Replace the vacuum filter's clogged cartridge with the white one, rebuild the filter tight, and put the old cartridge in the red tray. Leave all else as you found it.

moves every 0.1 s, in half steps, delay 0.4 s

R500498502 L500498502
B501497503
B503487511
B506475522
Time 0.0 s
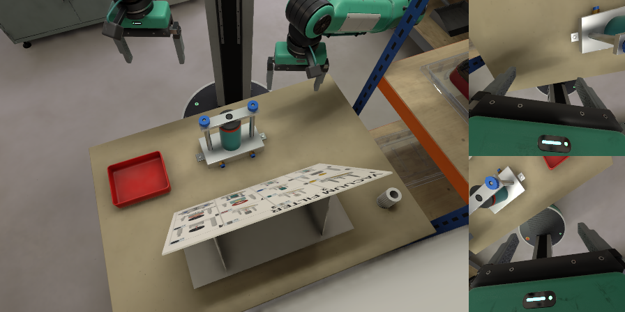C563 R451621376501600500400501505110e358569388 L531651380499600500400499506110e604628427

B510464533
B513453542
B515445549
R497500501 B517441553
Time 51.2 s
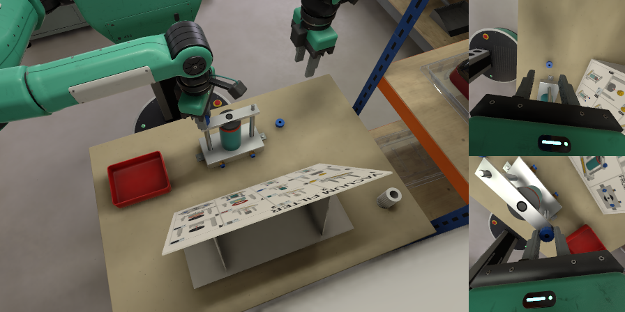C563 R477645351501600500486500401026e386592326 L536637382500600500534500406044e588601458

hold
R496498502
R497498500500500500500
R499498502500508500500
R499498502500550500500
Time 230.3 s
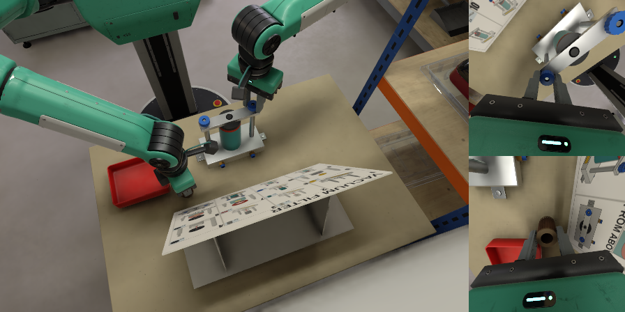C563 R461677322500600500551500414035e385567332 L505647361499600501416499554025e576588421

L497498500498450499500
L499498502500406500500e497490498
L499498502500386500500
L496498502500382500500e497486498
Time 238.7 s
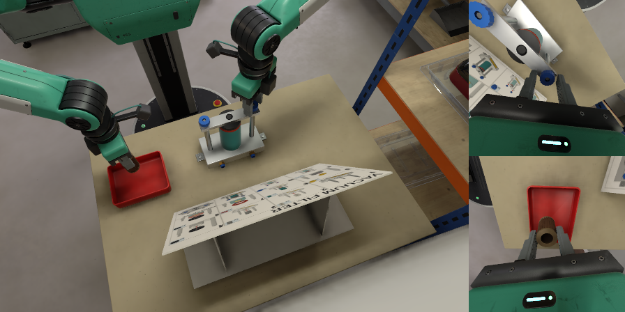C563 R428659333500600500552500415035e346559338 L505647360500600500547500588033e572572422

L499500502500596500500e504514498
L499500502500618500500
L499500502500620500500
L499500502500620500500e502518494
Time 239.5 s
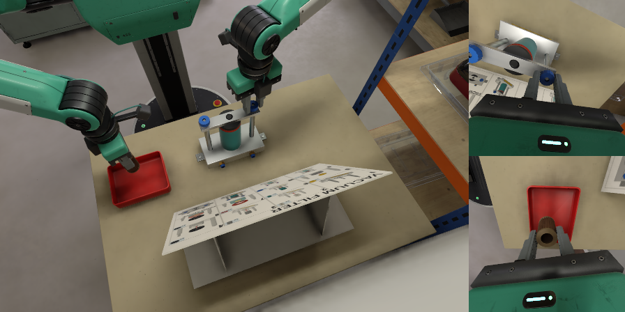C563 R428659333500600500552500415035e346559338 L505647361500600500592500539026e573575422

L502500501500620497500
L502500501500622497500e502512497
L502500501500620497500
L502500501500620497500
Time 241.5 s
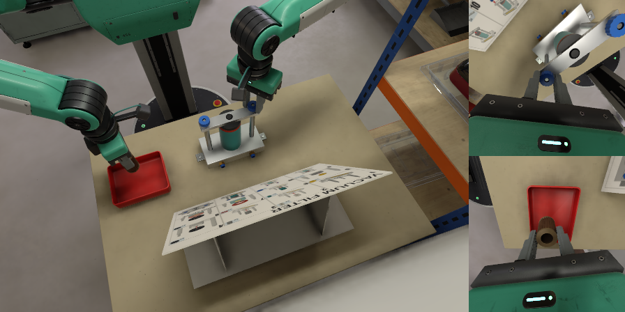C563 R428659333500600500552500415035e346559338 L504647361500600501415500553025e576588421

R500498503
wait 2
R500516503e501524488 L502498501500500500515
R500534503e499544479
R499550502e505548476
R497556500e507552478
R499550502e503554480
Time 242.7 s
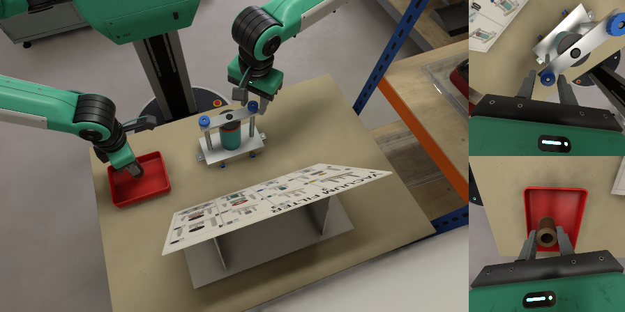C563 R428671333500600500552500415035e346568333 L505647361500600500415500553040e576587421

L499462504498498499540
L504454508
L510456513500494500500
L526468525502488501500
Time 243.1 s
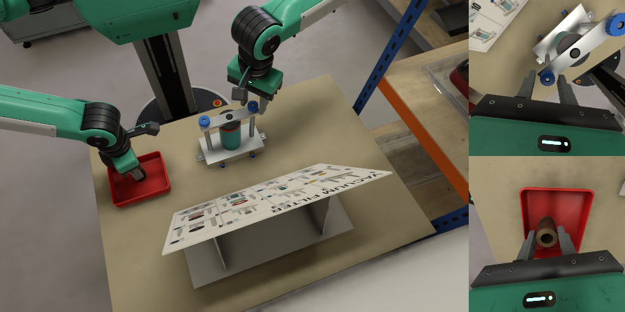C563 R428676333500600500552500415050e347574331 L505647361500600500415500553040e576588421

L543476540500482500500e522494554
L556482552500476500500e527498573
R500494503 L562486557500472500500e528506582
R499478502 L564488558500472500500e526514585
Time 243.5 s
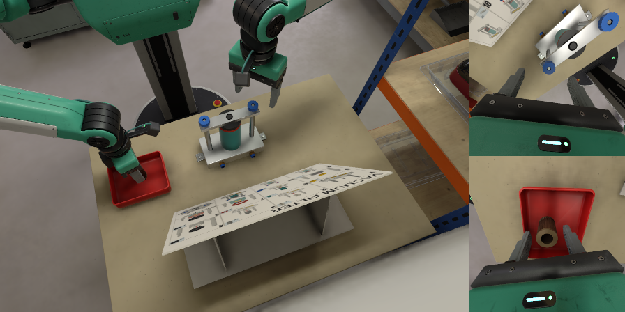C563 R428676333499600500552500415058e347574331 L507638362500600500414500550080e576584423

R499456502498500499522 L564488558500472500500e520512586
R496434505 L554490551500476500500
R496416509501498498500 L545490544501480498500
R491406526500494500500 L531492531501486498500
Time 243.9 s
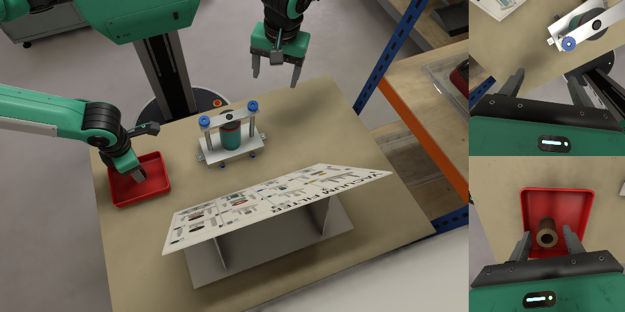C563 R428675333499600500552500415058e347574331 L519635373500600500406500534080e582584438

R484408541500490500500 L520494520500492500500
R482420544500490500500 L510496510500496500500
R483434540502490501500e477468523
R487454528 L499498502
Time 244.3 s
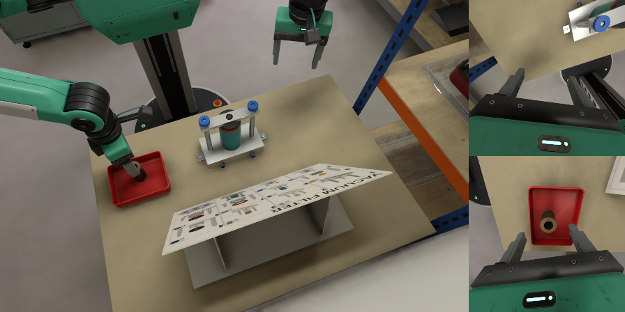C563 R428660334500600500553500415080e342568335 L531633382500600500402500518080e586587455

R491470518500496500500
R496484509
hold
hold
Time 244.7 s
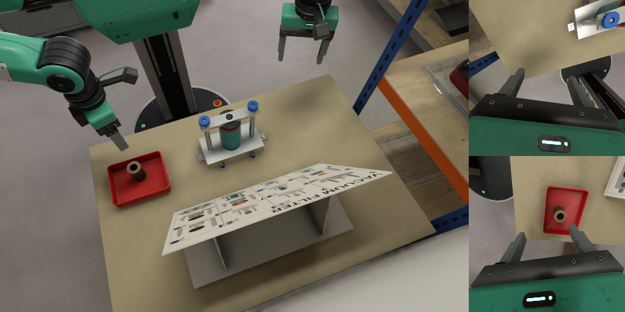C563 R424644343500600499559500419080e336560341 L533632384500600500401500515080e587588460

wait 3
R496500502
hold
hold
R499498502
hold
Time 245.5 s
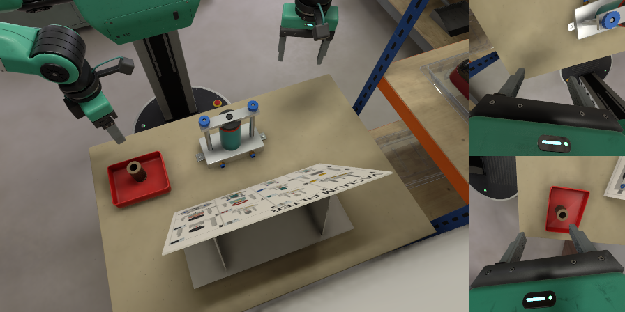C563 R424641344500600499560499420080e334558342 L533632384500600500401500515080e587588460

hold
hold
hold
hold
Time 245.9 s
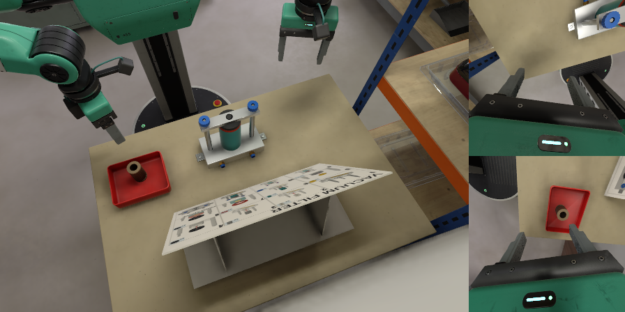C563 R424641344500600499560499420080e334558342 L533632384500600500401500515080e587588460

hold
hold
hold
hold
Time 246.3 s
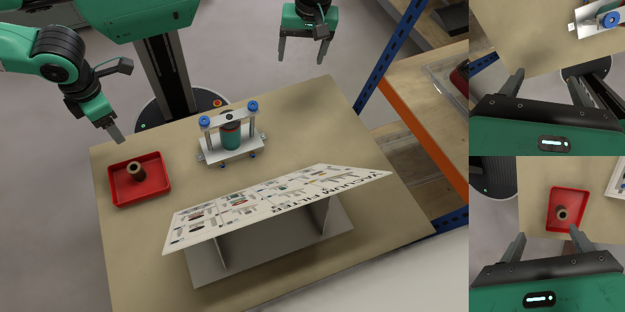C563 R424641344500600499560499420080e334558342 L533632384500600500401500515080e587588460

done
